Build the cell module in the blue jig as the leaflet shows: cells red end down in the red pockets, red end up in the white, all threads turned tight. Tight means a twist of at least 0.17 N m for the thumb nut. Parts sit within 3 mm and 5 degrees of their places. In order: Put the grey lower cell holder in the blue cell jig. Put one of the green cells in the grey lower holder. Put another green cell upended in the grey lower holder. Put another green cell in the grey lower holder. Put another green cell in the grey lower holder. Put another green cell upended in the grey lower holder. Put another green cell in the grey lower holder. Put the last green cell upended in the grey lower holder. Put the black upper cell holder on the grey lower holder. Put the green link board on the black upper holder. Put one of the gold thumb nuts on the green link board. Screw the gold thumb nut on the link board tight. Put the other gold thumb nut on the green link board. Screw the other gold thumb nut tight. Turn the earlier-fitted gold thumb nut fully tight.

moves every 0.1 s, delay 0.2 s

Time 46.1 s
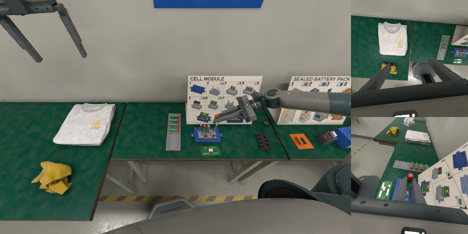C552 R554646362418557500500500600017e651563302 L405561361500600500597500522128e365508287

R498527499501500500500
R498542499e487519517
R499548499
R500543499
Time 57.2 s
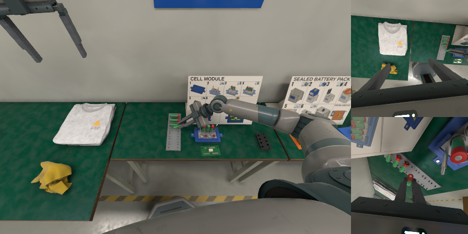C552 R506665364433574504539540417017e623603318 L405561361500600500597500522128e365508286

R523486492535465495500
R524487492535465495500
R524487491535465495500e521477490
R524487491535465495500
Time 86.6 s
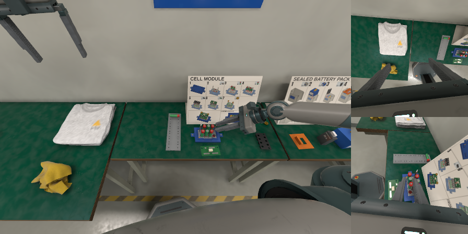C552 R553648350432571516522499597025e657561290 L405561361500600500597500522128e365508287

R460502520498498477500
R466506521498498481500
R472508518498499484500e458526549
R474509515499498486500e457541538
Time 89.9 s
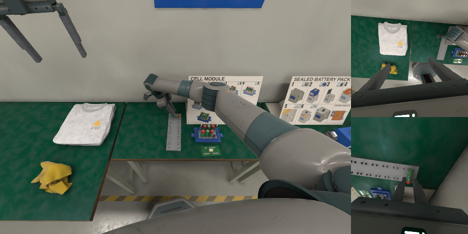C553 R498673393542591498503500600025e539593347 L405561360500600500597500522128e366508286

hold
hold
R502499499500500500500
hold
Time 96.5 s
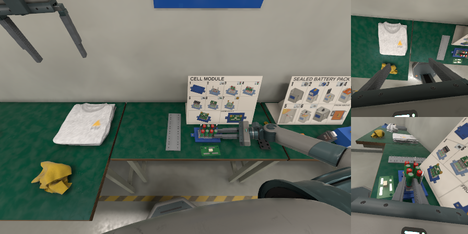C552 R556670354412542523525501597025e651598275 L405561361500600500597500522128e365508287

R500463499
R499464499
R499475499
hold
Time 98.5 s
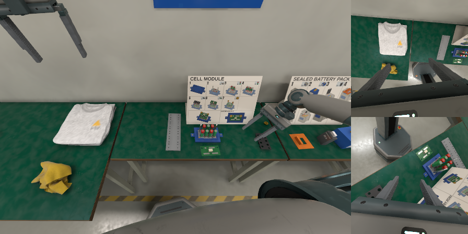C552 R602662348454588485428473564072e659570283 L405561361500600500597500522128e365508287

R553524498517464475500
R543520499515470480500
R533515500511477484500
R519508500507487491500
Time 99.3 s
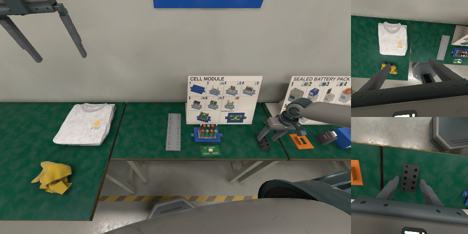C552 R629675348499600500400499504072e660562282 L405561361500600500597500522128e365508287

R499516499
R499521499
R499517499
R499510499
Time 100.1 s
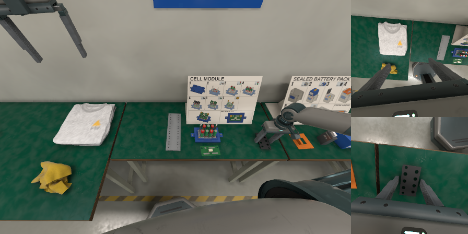C552 R629682348500600500400500503072e659570281 L405561361500600500597500522128e365508287

R499499498500500500460
R499499498500500500460
R500499498500500500460
R500498499501500500490
R500498499500500500490
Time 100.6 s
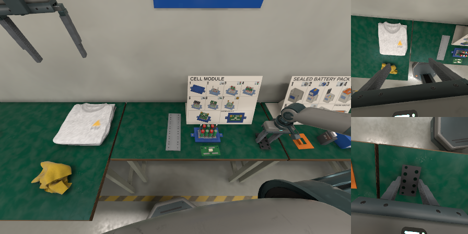C552 R629683348500600500400500503057e659570281 L405561361500600500597500522128e365508287

R499498499500500500490
hold
hold
hold
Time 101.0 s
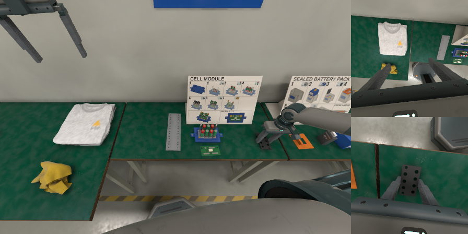C552 R629682348500600500400500503057e659570281 L405561361500600500597500522128e365508287

hold
R495485500500497500500
R488472501500493500500
R471461503500483500500
R452459504500474500500
R439458506500467500500
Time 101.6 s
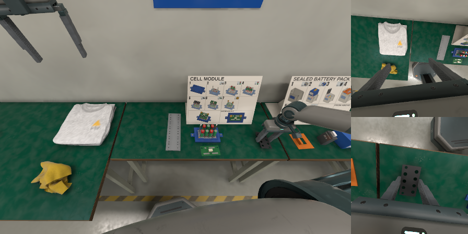C552 R627678348500600500400500500057e659567282 L405561361500600500597500522128e365508287

R434459507500464500500
R433462508500463500500
R432463508500462500500
R431465508500462500500
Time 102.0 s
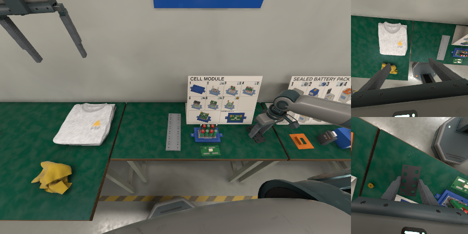C552 R611666350500600500405500470057e658571285 L405561361500600500597500522128e365508287

R429465508499463500500
R429466509499463500500
R429467509500462500500
R428475509500460500500e452514557
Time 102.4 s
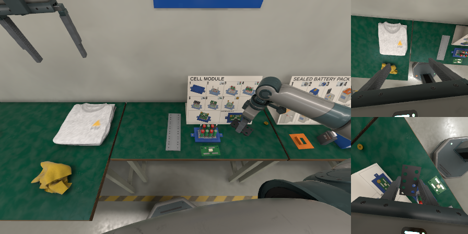C552 R584651353500600500433500426057e648586297 L405561361500600500597500522128e365508287

R429488507500460500500e454499557
R442512506500466500500e463501541
R459534504500474501500
R478543501500485501500
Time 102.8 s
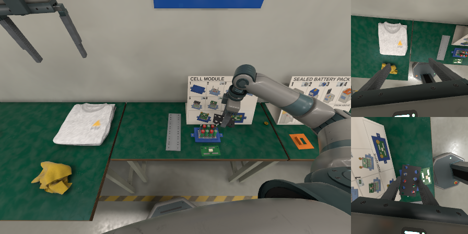C552 R562643356500600500470500405057e631593317 L405561361500600500597500522128e365508287

R492539499500493501500
R499524499
R501511499
hold
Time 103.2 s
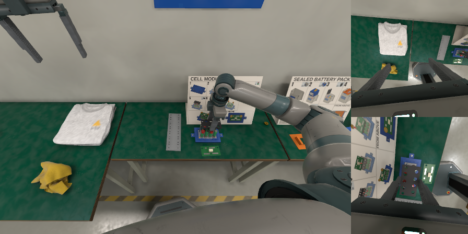C552 R548655357500600500500500400057e624598321 L405561361500600500597500522128e366508286

R500500499
hold
hold
hold
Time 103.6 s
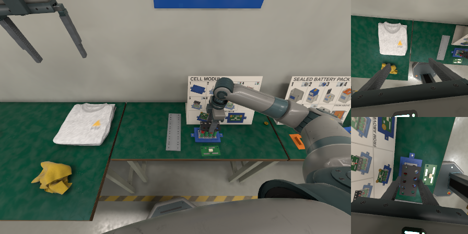C552 R548658358500600500501500400057e624599320 L405561361500600500597500522128e365508287

hold
R501499499
hold
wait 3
R499500499
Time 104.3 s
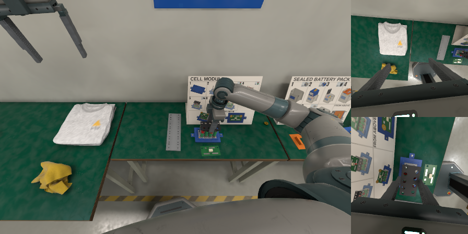C552 R548658358500600500500500400057e624599320 L405561361500600500597500522128e365508286

R498501499
R498503499
R500505499
R500506499
R500506499
R500505499
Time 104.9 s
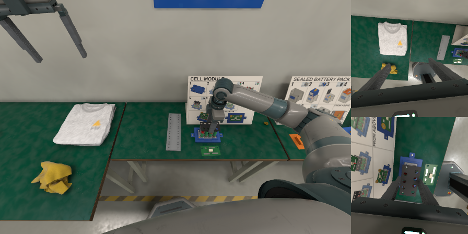C552 R548659358500600500500500400057e624599320 L405561361500600500597500522128e365508286

R500505499
R500506499
R500506499
R500506499
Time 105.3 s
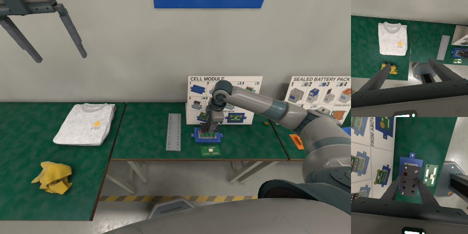C552 R548662358500600500500500400057e624600320 L405561361500600500597500522128e365508286

R500505499
hold
hold
hold
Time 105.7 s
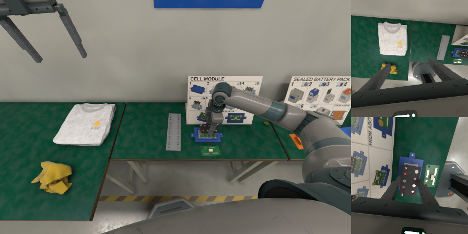C552 R548664358500600500500500400057e623601319 L405561361500600500597500522128e365508286

R500500499500500500515
hold
hold
hold
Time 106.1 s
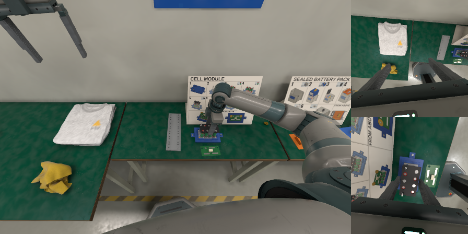C552 R548664358500600500500500400063e624601319 L405561361500600500597500522128e365508287

R500499499
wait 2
R500487496500495500500
R500476492499488501500
R500471486497475503500
R501475479495463505500
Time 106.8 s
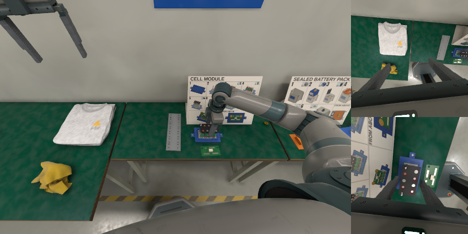C552 R548663357500600500504500400072e624601319 L405561361500600500597500522128e365508286

R501483472493455506500
R502490469493452506500
R502498467493451506500
R502505468493451506500
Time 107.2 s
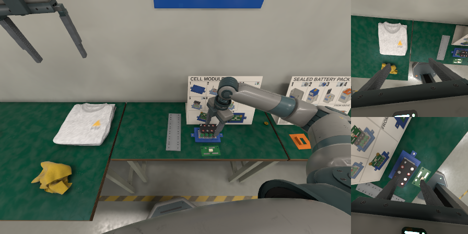C552 R548655350496600493547496412072e628595319 L405561361500600500597500522128e365508287

R502513470493451506500
R502520473493451506500
R503528476493452506500
R503534479494456506500
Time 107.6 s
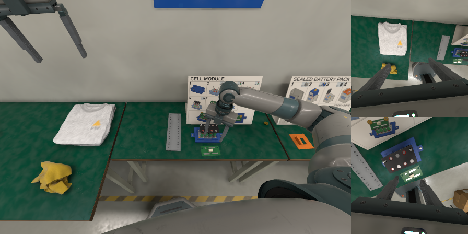C552 R549656340496599483586495449072e630593318 L405561361500600500597500522128e365508287

R502536486496469504500
R501534492498483502500
R501523497
R500511498500498500500
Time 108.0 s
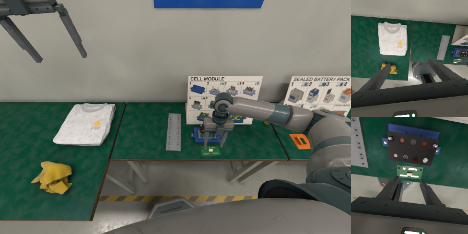C552 R550668333501597475600499500072e628597318 L405561361500600500597500522128e365508287

hold
hold
hold
R499507499500500500466
R499516499
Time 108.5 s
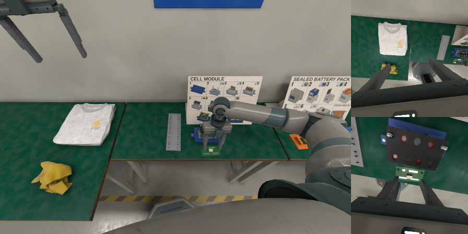C552 R550674332502597474600500506072e627600317 L405561361500600500597500522128e365508287

R499520499
R500518499
R500511499
R500505499501500501500
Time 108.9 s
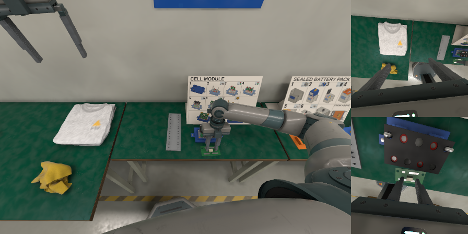C552 R549678332502596474600500506038e626602317 L405561361500600500597500522128e365508287

hold
R500499499
hold
R500499499500500500462
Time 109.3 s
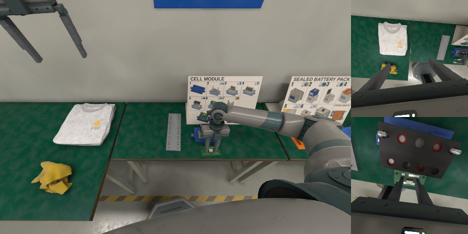C552 R550681332501597474600500506038e626603316 L405561361500600500597500522128e365508287

hold
hold
hold
hold
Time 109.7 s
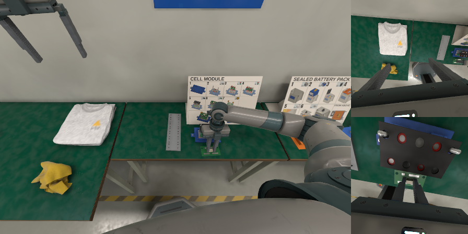C552 R550681332501597474600500506021e626603316 L405561361500600500597500522128e365508287

hold
R500487500
R500473501
R499455505500501500500
R499444510500502500500
R498438517499502500500
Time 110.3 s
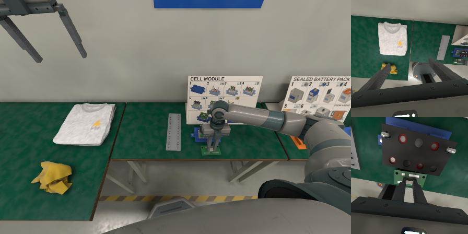C552 R549678332501597475600501506021e626601316 L405561361500600500597500522128e365508287

R498439525499502500500
R498447538499503499500
R497459547
R497484547500502500500
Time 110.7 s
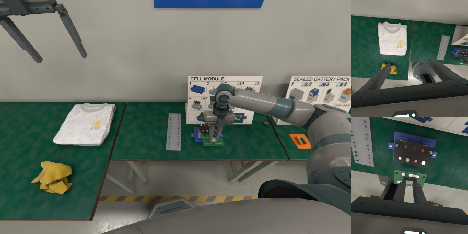C552 R549657338500597475600501504021e627593321 L405561361500600500597500522128e365508287

R497506539500502500500
R499520523
R500521510
R500514501
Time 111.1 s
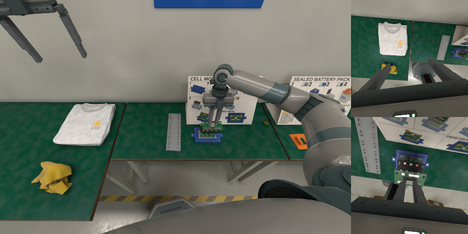C552 R548648353500596473600500501021e621590328 L405561361500600500597500522128e366508286

hold
R500501499501500500500
hold
hold
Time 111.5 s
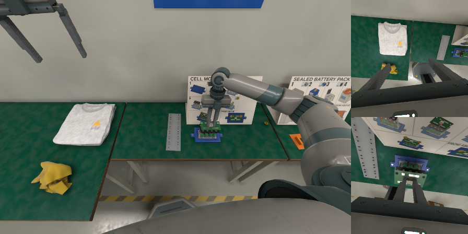C552 R548655357500596474600500500021e620592328 L405561361500600500597500522128e365508286

hold
R499500499
R499501499
R499503499
R500504499
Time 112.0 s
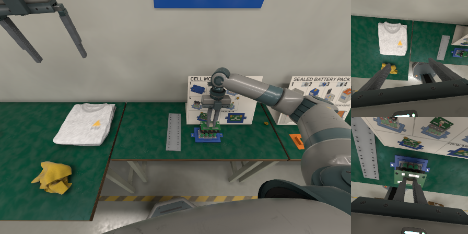C552 R548655357500597474600500500021e620592328 L405561361500600500597500522128e365508286

R500505499
R500505499
R500505499
R500505499
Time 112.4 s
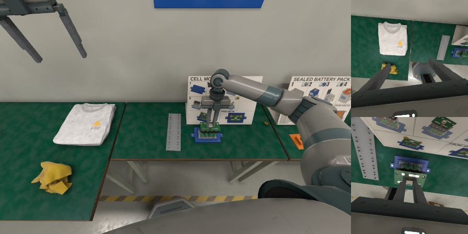C552 R548657357500597474600500500021e619592328 L405561361500600500597500522128e365508286

R500506499
R500506499
R500505499
R500504499
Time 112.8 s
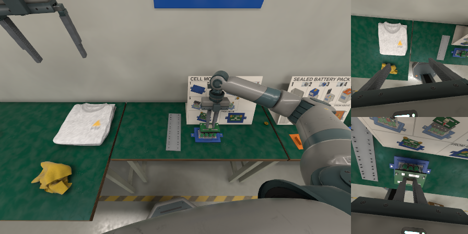C552 R548659357500597474600500500021e619593328 L405561361500600500597500522128e365508286

R500503499
hold
hold
R500499499
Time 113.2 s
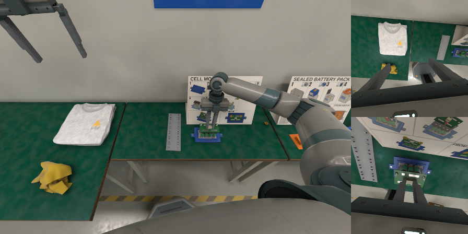C552 R548660357500597474600500500021e619594328 L405561361500600500597500522128e365508287

hold
hold
hold
hold
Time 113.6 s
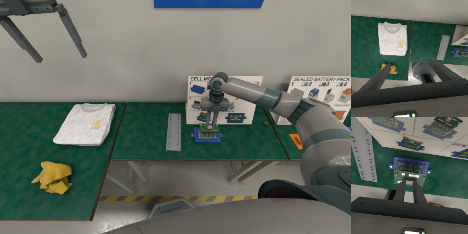C552 R548660357500597474600500500021e619594328 L405561361500600500597500522128e365508287

hold
R500499499500500500517
hold
hold
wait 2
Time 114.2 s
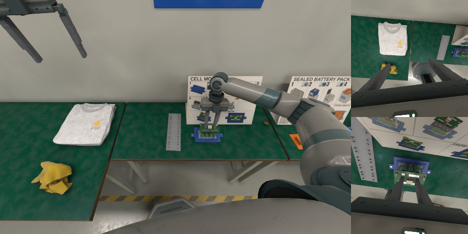C552 R548660357500597474600500500038e619594328 L405561361500600500597500522128e365508286

hold
R503487499500502500500
R509474501501505500500
R525463504502512499500
R542462505503520497500
R558473505504526496500
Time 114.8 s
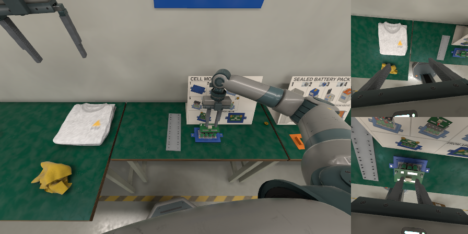C553 R550655358499597475600500497038e621592327 L405561361500600500597500522128e366508286

R567487504504528496500
R572500503504528497500
R573507503504527497500
R573509503504526496500
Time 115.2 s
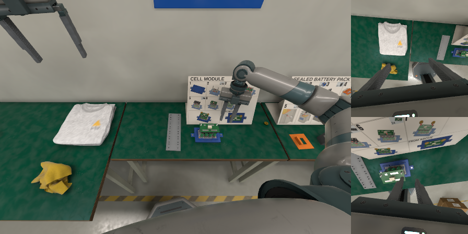C552 R570647360496598480594497466038e634583319 L405561361500600500597500522128e365508286

R573510502504526496500
R572511504504527496500
R572513506504527496500
R570517511504527496500
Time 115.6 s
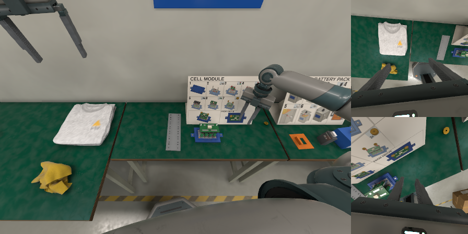C552 R596651362494599486578496437038e648575304 L405561361500600500597500522128e365508287

R568521516505527496500
R564525522505527495500
R562528526505527495500
R558530529504526495500
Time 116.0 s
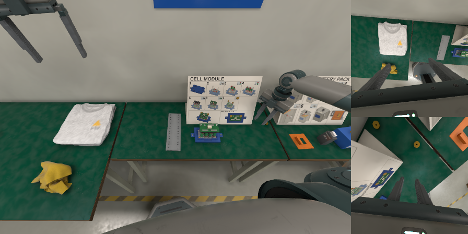C552 R621658367495600493552497414038e654568295 L405561361500600500597500522128e365508287

R554531528504524496500e488520516
R539530521504518497500e488520516
R523528513503511497500e489517513
R509519505
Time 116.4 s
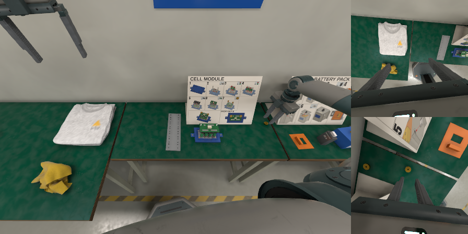C552 R642669377498600498522499402038e652573297 L405561361500600500597500522128e365508287

hold
hold
hold
hold
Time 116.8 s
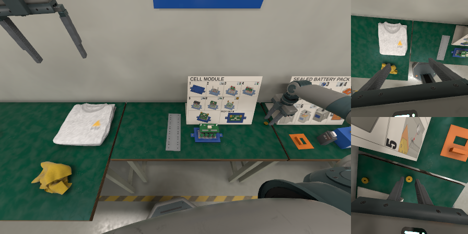C552 R646675379499600500516500401038e650577299 L405561361500600500597500522128e365508286

R499499499
hold
R498499499
R498498499
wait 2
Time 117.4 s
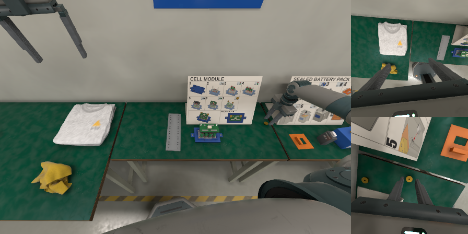C552 R646675379500600500516500401038e650577299 L405561361500600500597500522128e365508287

hold
R499507500
R499515500
R499519499
R499516499
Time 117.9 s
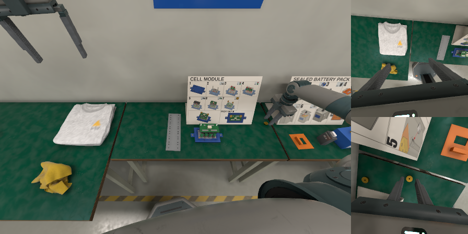C552 R646676380500600500516500401038e650578300 L405561361500600500597500522128e365508287

R499510499
hold
hold
hold
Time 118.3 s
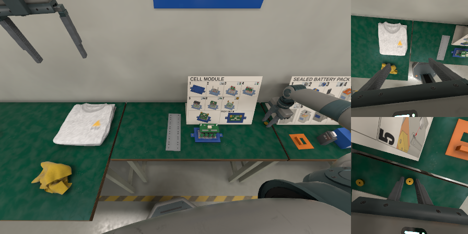C552 R646682380500600500516500401038e648581301 L405561361500600500597500522128e365508286

R499498499500500500462
hold
hold
hold
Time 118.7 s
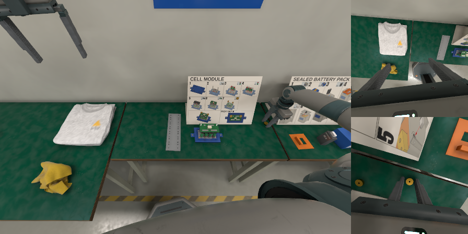C552 R646683380500600500516500401036e648581301 L405561361500600500597500522128e365508287

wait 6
R497486498500498500500
R491473497500494500500
R477463494500481500500
R461461491500469500500
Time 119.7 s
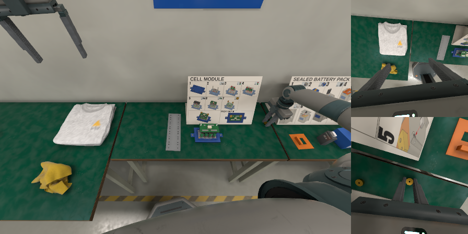C552 R646682380500600500516500401023e648581301 L405561361500600500597500522128e365508287

R449463489500459500500
R443467488500456500500
R439472487499454501500
R437476487499454501500
